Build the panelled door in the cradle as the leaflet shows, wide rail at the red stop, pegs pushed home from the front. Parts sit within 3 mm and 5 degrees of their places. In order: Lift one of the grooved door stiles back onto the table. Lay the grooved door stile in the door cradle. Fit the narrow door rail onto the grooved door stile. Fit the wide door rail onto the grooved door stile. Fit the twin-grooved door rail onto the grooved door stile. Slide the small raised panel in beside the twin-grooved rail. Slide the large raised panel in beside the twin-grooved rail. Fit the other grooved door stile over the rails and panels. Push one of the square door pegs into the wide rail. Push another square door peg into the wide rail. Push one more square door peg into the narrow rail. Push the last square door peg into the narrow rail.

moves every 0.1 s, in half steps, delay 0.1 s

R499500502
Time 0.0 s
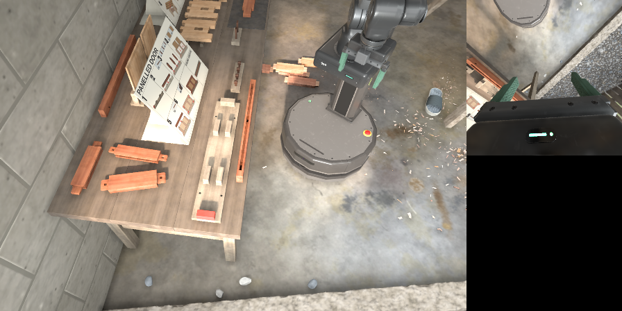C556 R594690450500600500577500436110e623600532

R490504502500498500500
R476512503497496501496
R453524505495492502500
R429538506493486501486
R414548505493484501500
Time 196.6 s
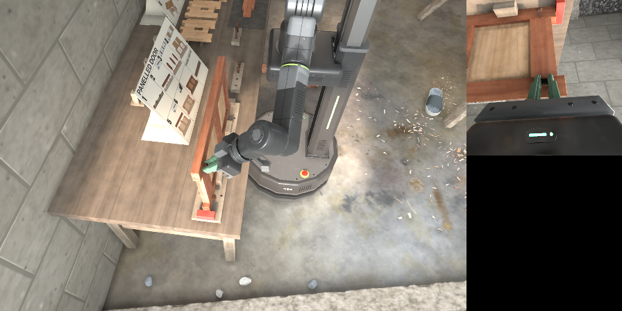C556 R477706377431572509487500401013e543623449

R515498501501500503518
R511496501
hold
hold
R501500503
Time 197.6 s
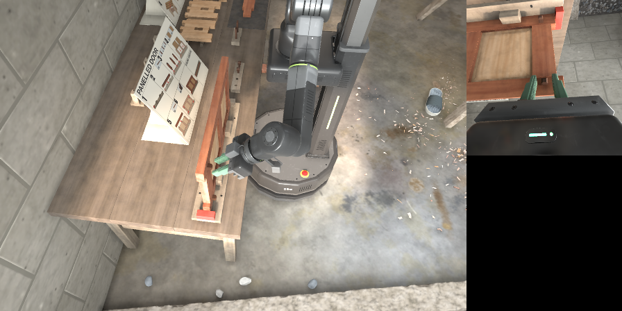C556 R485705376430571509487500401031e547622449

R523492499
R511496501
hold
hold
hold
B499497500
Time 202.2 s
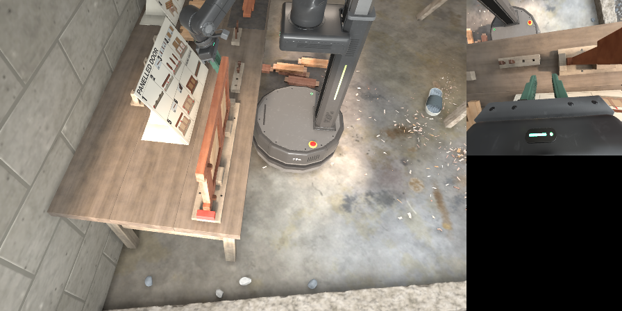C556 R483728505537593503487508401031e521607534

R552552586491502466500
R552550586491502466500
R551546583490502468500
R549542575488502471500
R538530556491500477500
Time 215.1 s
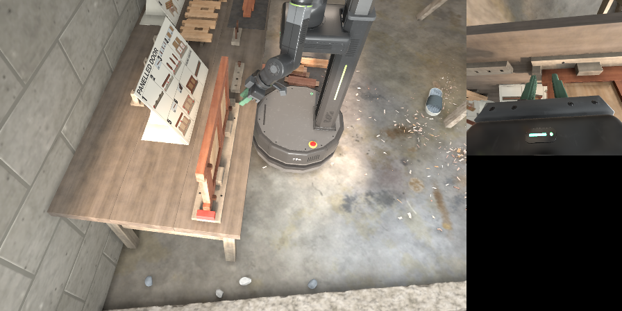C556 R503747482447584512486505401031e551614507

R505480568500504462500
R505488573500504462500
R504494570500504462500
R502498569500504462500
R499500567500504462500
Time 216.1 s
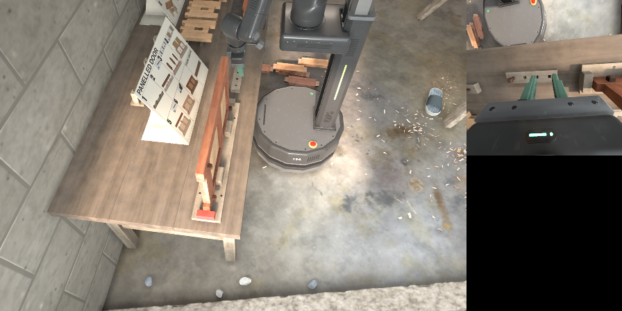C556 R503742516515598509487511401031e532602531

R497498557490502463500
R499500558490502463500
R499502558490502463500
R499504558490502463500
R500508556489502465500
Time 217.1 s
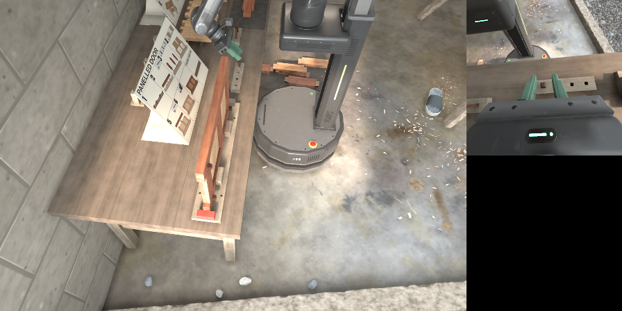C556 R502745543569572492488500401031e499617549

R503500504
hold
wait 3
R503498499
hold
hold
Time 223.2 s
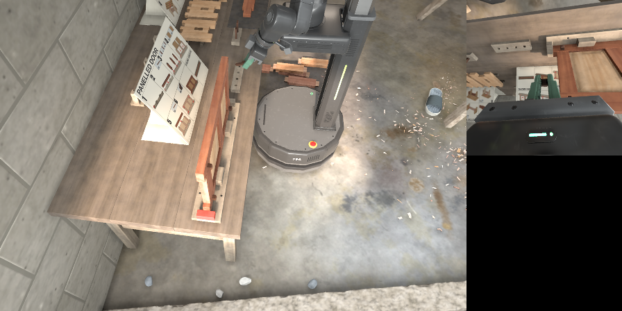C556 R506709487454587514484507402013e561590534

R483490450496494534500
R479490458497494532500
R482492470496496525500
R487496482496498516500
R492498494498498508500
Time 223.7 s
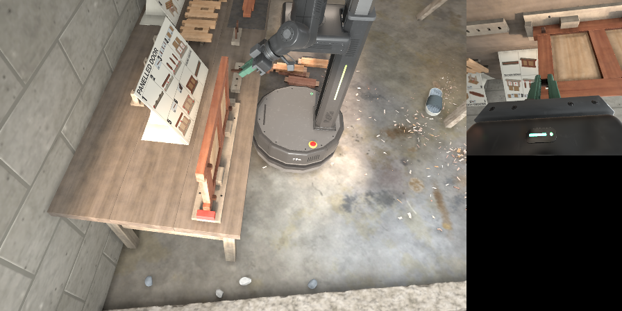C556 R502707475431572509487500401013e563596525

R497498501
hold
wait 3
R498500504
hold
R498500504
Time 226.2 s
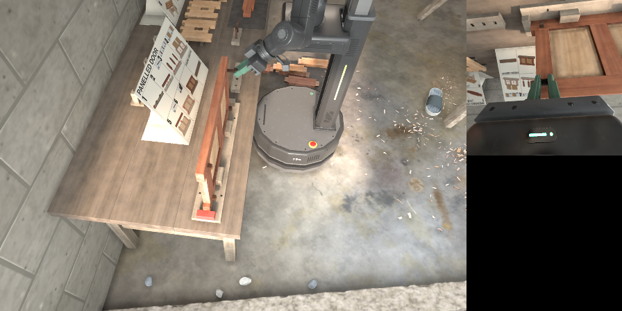C556 R498707475432572509487501401013e561596525

R489498503
R489498503
R489498503
R489498503
R487498504
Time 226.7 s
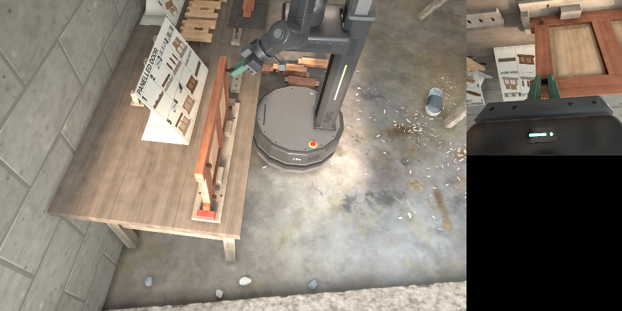C556 R495707475432572509487501401013e559596525

R487498504
R487498502
R489498503
R489498503
R489498503
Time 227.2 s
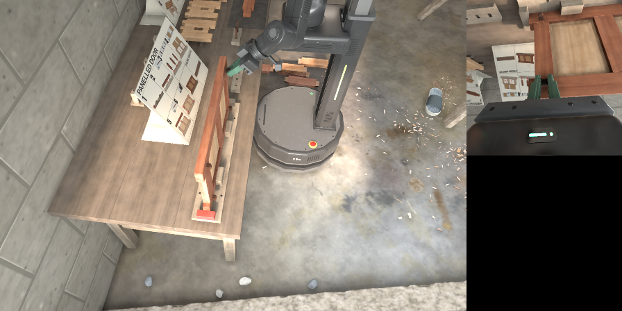C556 R491707476432573509487501401013e557597525

R489498503
R487498502
R487498504
R489498503
R489498503499500502500
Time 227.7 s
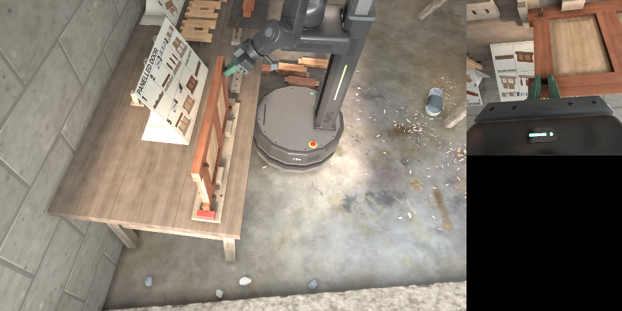C556 R489707476432573509487501401013e555597525

R489498503
hold
hold
R499498502
R506498501
R511498501500500504500
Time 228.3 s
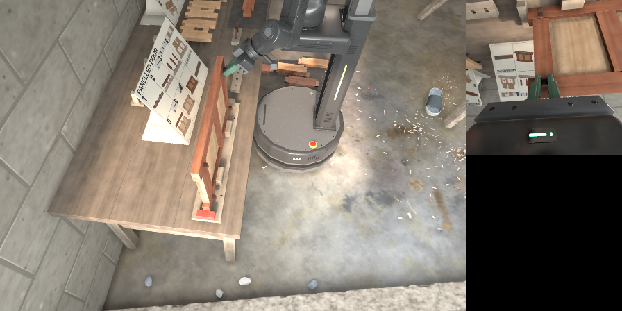C556 R489707476432573509487500401013e555597526

R513498500500500504500
R516498499
R515498501501500503518
hold
R504498502
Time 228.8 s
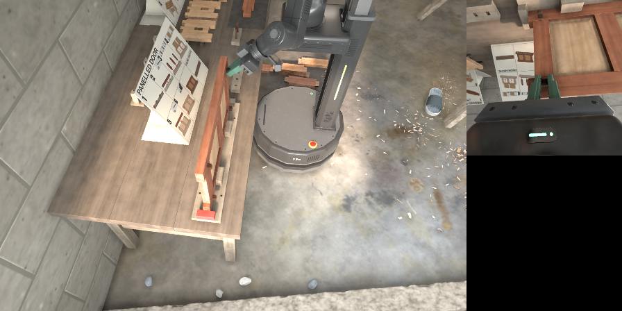C556 R492707476430571509487500401013e557597525

hold
R504498502
R516496499
R530492498500500500505
R552486496
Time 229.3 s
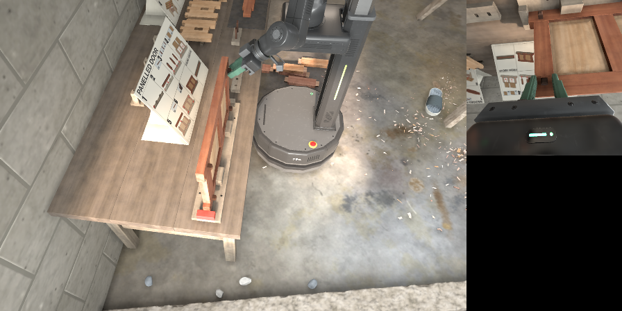C556 R494706475430571509487500401031e558597525

R566482494500500500514
R578476493
R582472491498500499514
R582472491
R574472492500500500506
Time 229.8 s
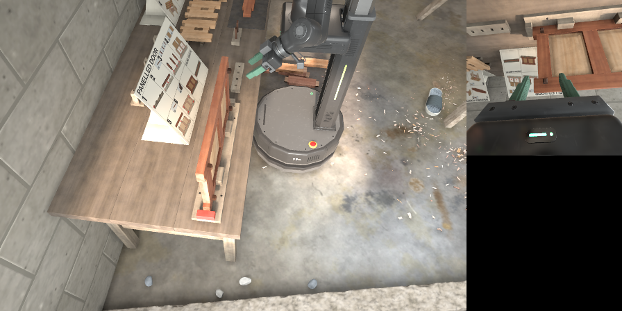C556 R511701473430570509488500401064e569593528

R556480496
R536486496
R516494499
hold
R498500504
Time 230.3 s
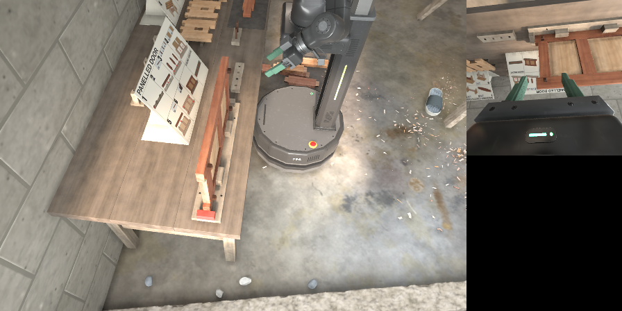C556 R525696471429570509488500401070e576592530

hold
hold
hold
hold
hold
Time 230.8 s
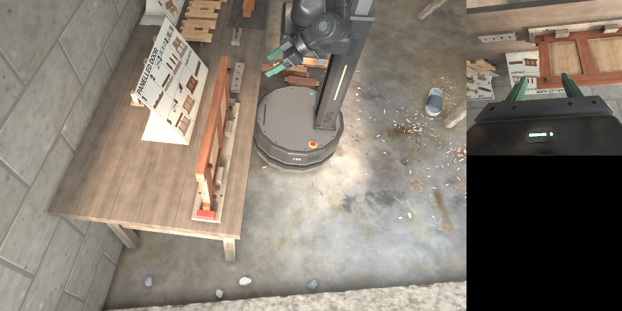C556 R525697471430570509488500401070e576592530

hold
hold
hold
hold
hold
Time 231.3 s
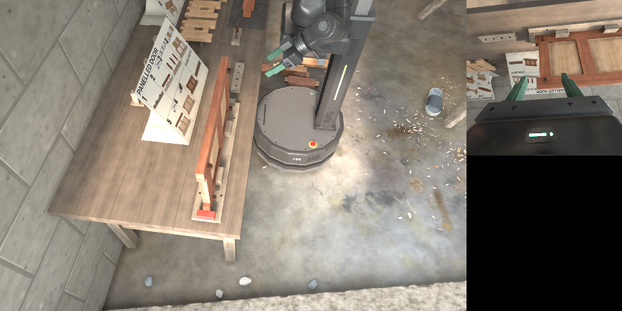C556 R525697471430570509488500401070e576592530

done
